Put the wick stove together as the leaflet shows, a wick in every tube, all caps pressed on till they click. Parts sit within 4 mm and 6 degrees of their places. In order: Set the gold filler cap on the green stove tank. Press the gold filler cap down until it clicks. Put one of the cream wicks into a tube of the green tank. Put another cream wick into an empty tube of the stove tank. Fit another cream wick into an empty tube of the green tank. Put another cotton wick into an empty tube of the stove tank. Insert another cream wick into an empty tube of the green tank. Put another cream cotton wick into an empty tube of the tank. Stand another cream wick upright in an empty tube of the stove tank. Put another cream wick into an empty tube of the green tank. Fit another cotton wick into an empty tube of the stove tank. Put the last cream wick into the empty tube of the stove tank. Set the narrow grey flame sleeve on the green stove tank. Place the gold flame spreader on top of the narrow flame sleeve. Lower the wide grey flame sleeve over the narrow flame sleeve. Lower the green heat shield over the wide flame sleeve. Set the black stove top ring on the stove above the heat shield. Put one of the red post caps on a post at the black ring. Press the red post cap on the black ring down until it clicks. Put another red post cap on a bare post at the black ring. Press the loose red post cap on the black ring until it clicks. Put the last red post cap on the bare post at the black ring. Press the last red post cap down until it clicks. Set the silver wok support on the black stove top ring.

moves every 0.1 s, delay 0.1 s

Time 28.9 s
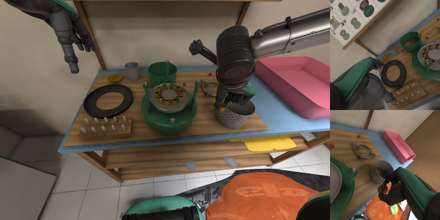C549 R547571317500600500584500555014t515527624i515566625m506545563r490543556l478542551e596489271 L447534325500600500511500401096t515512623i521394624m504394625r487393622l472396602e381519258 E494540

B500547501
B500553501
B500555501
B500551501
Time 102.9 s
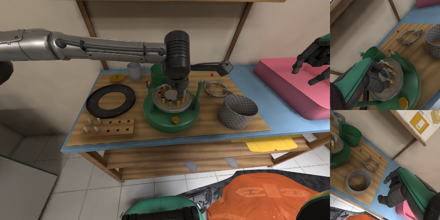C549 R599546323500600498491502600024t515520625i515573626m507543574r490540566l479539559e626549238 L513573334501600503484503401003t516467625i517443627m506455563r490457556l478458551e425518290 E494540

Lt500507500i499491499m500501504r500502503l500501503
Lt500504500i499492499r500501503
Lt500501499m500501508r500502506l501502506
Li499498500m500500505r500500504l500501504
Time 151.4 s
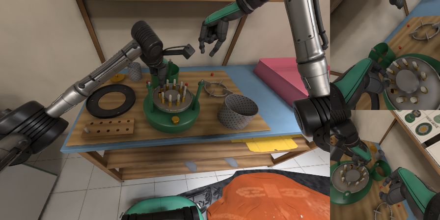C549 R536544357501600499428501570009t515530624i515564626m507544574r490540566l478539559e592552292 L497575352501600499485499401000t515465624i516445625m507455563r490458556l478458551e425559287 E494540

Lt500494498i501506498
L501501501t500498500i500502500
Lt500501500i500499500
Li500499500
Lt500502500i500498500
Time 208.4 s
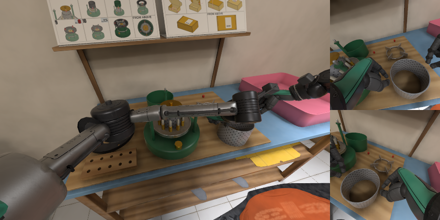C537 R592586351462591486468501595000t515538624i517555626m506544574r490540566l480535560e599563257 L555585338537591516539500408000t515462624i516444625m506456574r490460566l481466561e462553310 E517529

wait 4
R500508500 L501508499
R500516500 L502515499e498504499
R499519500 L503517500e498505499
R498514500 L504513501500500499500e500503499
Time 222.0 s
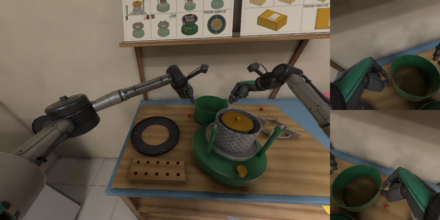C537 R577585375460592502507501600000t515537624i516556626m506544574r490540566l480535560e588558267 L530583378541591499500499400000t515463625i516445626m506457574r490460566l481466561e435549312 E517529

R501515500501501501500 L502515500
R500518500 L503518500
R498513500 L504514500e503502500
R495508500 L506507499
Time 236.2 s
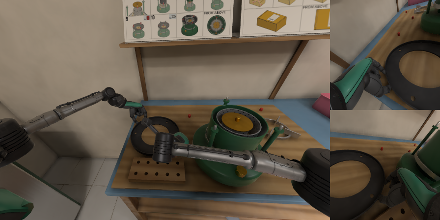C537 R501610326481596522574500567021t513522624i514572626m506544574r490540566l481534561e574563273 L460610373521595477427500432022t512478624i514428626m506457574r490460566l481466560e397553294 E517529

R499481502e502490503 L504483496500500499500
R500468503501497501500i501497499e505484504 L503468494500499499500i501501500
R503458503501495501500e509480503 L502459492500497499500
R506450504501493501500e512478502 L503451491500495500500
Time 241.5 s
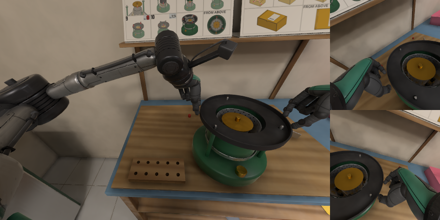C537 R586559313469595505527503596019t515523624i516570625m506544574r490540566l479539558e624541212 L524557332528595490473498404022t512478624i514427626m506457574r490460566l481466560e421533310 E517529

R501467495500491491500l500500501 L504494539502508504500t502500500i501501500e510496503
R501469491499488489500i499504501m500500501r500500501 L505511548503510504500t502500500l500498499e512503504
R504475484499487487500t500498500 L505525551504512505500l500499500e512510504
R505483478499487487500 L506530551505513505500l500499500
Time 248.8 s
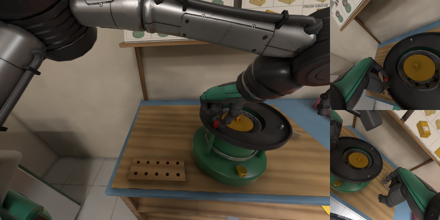C537 R591548299501600499495501600021t515522624i515572626m506543574r490540566l479539559e624537206 L533557311500600500546500411004t517468625i517443626m506455563r490457556l478459551e461496298 E517529

L499505500
hold
L500501500
hold
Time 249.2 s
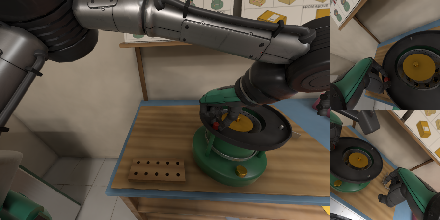C537 R591548299501600499495501600021t515522624i515572626m506543574r490540566l479539559e624537206 L532559311500600500546500411004t517468625i517443626m506455563r490457556l478459551e461496299 E517529

hold
Lt500495499i500505499
Lt500501500i500501500
Li500499500
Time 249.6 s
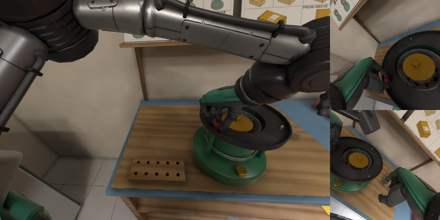C537 R591548299501600499495501600021t515522624i515572626m506543574r490540566l479539559e624537206 L532559311500600500546500411005t517468625i516442627m506455563r490457556l478459551e461496299 E517529

Lt500502500i500499500
Lt500502500i500498500
Lt500503500i500497500
Lt499507500i499491499m500502503r500502503l500500502
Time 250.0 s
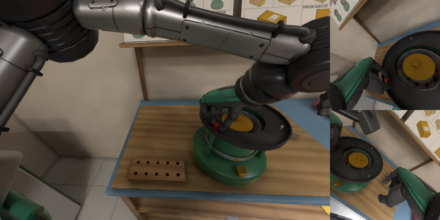C537 R591548299501600499495501600021t515522624i515572626m506543574r490540566l479539559e624537206 L532559311500600500546500411009t517471625i516440627m506455563r490457556l478459551e461496299 E517529

Lt499505500i499491499m500501504r500501503l500501503
Lt499502499m500501508r500502507l501502506
hold
Lm500499504r500500504l500500503
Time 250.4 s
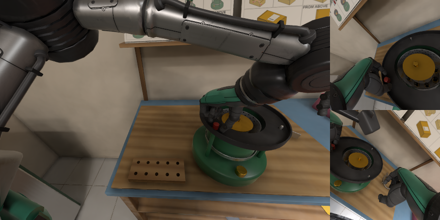C537 R591548299501600499495501600021t515522624i515572626m506543574r490540566l479539559e624537206 L532559311500600500546500411017t516475624i516431626m506457570r490459563l478461556e461496299 E517529

Lm500500502r500500502l500500502
L500496500m500500502r500500502
L500489499499500500500l501501502
L501485496m500500502
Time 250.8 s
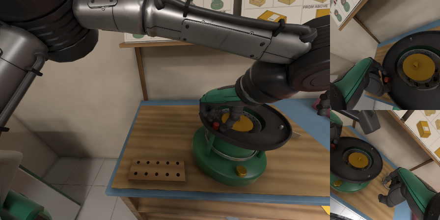C537 R591548299501600499495501600021t515522624i515572626m506543574r490540566l479539559e624537206 L532557311500600500546500411016t516475624i516431626m506457573r490459565l478461559e461496298 E517529

L504487491498500499500
L506493487497500499500
L506500488
L504506492499500499500r500501501
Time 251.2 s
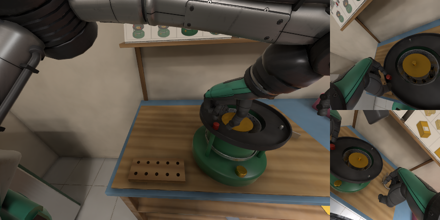C537 R591548299501600499495501600021t515522624i515572626m506543574r490540566l479539559e624537206 L534554307501600497546497411016t516475624i516431626m507457574r490459565l479461559e462495298 E517529

L502510497
L500512499i499501500
L500516499
L500517498
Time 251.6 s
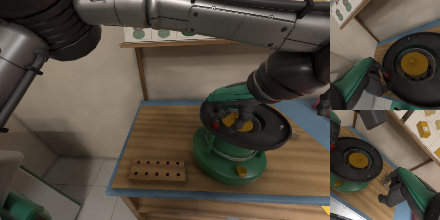C537 R591548299501600499495501600021t515522624i515572626m506543574r490540566l479539559e624537206 L535555307503600499547498412016t516475624i515431625m507457574r490460566l479461559e463496298 E517529

L500518498
Li500501501
hold
hold
L500512498
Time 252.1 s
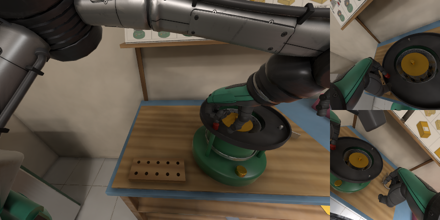C537 R591548299501600499495501600021t515522624i515572626m506543574r490540566l479539559e624537206 L535556307502600501547499412016t516475624i515432624m507457574r490460566l479461559e463496298 E517529

L500506498i500500502e499500500
L500500498
L500496500497500500500i500500501
L497495505499500500500
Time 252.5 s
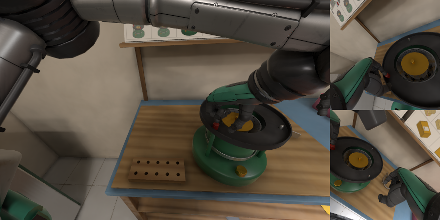C537 R591548299501600499495501600021t515522624i515572626m506543574r490540566l479539559e624537206 L535554306502600498546498411016t516475624i515431626m507457574r490460566l479461559e462494297 E517529

L494496510501500500500
L493503511502500501500i500500499
L495510509502500502500
R500500500 L498513505
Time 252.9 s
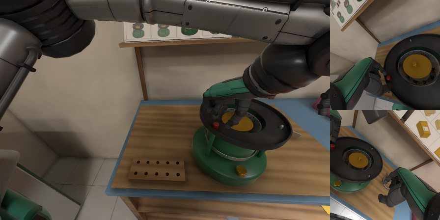C537 R591547299501600499495501600021t515522624i515572626m506543574r490540566l479539559e624537206 L533555309501600499546499411016t516475624i515432626m507457574r490460566l479461559e461495298 E517529

L500512502
L500507500
L499504500
hold
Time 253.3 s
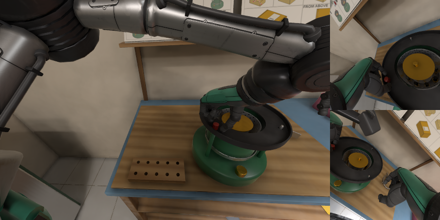C537 R591548299501600499495501600021t515522624i515572626m506543574r490540566l479539559e624537206 L533558310500600500546500411016t516475624i515432625m507456574r490460566l479461559e461496298 E517529

hold
hold
Lt499497500i500505500
hold
Lt500497500i500505500
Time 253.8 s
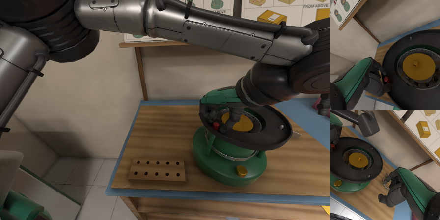C537 R591548299501600499495501600021t515522624i515572626m506543574r490540566l479539559e624537206 L532559310500600500546500411014t515473624i515434625m507456574r490460566l479461559e461496299 E517529

Lt500497500i500505500
Lt500497500i500505500
Lt500497500i501505500
Lt500497501i501506500
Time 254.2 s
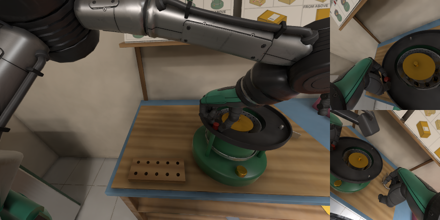C537 R591548299501600499495501600021t515522624i515572626m506543574r490540566l479539559e624537206 L532559310500600500546500411007t515470624i515440626m507456574r490460566l479461559e461496299 E517529

Lt500497501i500501500
Lt500499500i500503499
Lt500495498i501507497m500500499r500499498l500500499
Lt501492497i502511496m500500497r500500497l501500497
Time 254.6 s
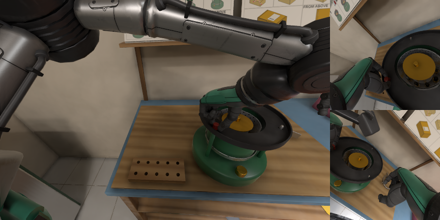C537 R591548299501600499495501600021t515522624i515572626m506543574r490540566l479539559e624537206 L532559310500600500546500411005t515468624i516441626m507456574r490460565l479461559e461496299 E517529

hold
L500499499m500500497r500500497l501499497
L500498499i501510497m500500497r500500497l501499497
Lm500500497
L500497499500500499500m500500497r500500497l500500498
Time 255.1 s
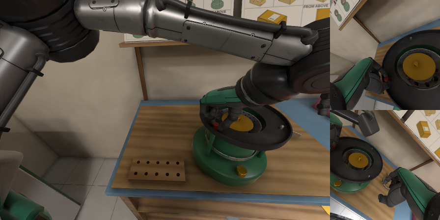C537 R591548299501600499495501600021t515522624i515572626m506543574r490540566l479539559e624537206 L532559310500600500546500411004t516468624i516442626m507456569r490460561l479460555e461496298 E517529

hold
Lm500500497r500499497l500500498
hold
hold
Lt500496499i501505499
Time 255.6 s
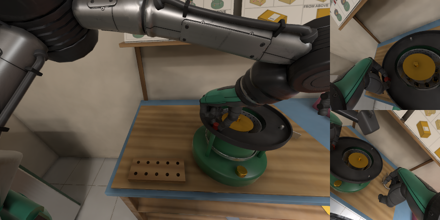C537 R591548299501600499495501600021t515522624i515572626m506543574r490540566l479539559e624537206 L532559310500600500546500411004t516468624i516441626m507456566r490459558l479460552e461496298 E517529

Lt500501500i500501500m500500501r500501501l500500501
Li500499500
Lt500502500i500499499
Lt500502500i500499499
Lt500503500i500498500
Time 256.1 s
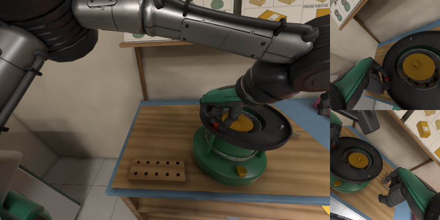C537 R591548299501600499495501600021t515522624i515572626m506543574r490540566l479539559e624537206 L532558310500600500546500411007t515469624i516439626m507456567r490460559l478460553e461496299 E517529

L500500500t500507500i499491500m500500502r500500502l500500502
Lt500505500m500501505r500499503
Lt500503500i500495499m500500505r500500503
Li500499500m499500505l500500502
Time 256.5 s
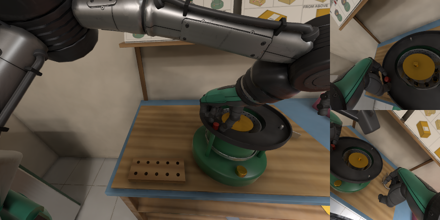C537 R591548299501600499495501600021t515522624i515572626m506543574r490540566l479539559e624537206 L532558310500600500546500411017t515475624i515431626m507457570r490460561l478460555e461496299 E517529

L500497500m499500502r500500502
L500493500m500500502r500500502
L500487500m500500501r500500502l501500502
L500482499r500500502
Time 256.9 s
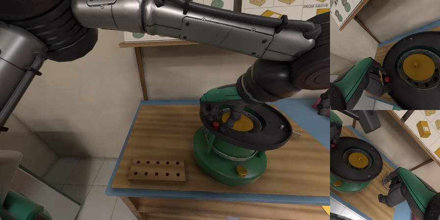C537 R591548299501600499495501600021t515522624i515572626m506543574r490540566l479539559e624537206 L532557310500600500546500411017t515475624i515431626m506457574r490460564l478460557e460495298 E517529

L500480499r500500502
L499483499l500500502
L499488500
L500494500
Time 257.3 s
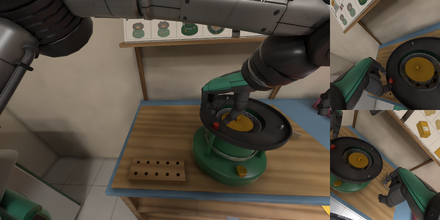C537 R591548299501600499495501600021t515522624i515572626m506543574r490540566l479539559e624537206 L532550310501600500546500411017t515475624i515431626m506457574r490460566l479461559e460493297 E517529

hold
hold
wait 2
B500499501
B504492508
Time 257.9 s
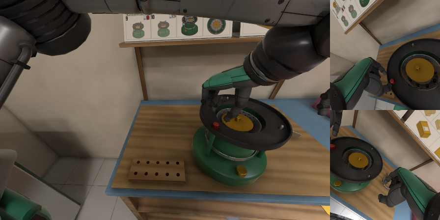C537 R591548299501600499495501600021t515522624i515572626m506543574r490540566l479539559e624537206 L532549310500600500546500411017t515475624i515431626m506457574r490460566l479461560e460493297 E517529

B510479522
B518464537
L506502502500500501500 B523453549
B527447554
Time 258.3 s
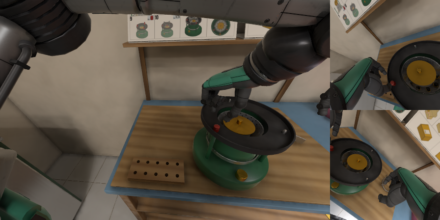C537 R591547299501600499495501600021t515522624i515572626m506543574r490540566l479539559e629537209 L533548310501600500546500411017t515475624i515431626m506457574r490460566l479461560e463494297 E517529

B527448555
B524453549
B518464538
B511479523
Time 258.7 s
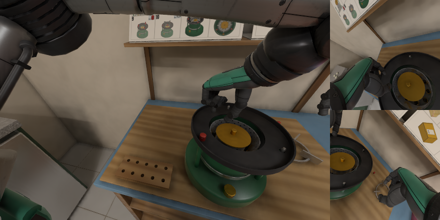C537 R591548299500600499495501600021t515522624i515572626m506543574r490540566l479539559e625537207 L532549310500600500546500411017t515475624i515431626m506457574r490460566l479461560e460493297 E517529

hold
hold
hold
hold
